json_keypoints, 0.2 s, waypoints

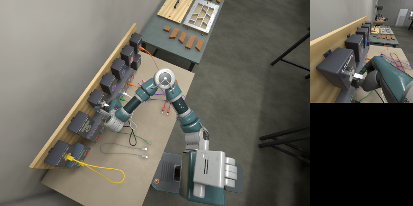R 578 -287 316, 59 -16 -79, -28 -96 -1, 1, tips 16 35 124, 16 57 125, 7 45 63, -10 43 56, -22 42 50. Base. Camera 318 34 1211, -2 -40 -91, -98 -16 9
{"arm": {"points": [507.8, -267.5, 411.5, 581.0, -276.9, 316.3, 575.2, -297.2, 316.2], "thumb": [16.4, 34.8, 123.8], "index": [16.0, 56.9, 125.1], "middle": [6.9, 44.8, 62.6], "ring": [-9.9, 43.5, 56.2], "little": [-22.4, 41.6, 50.5]}, "base": [0.0, 0.0, 0.000]}

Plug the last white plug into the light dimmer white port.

{"arm": {"points": [509.9, -267.8, 411.9, 582.7, -277.6, 316.5, 577.2, -296.8, 316.4], "thumb": [23.8, 78.8, 96.8], "index": [26.5, 13.9, 94.6], "middle": [6.8, 44.7, 62.7], "ring": [-10.0, 43.5, 56.2], "little": [-22.1, 41.5, 50.4]}, "base": [0.3, 0.0, 0.001]}
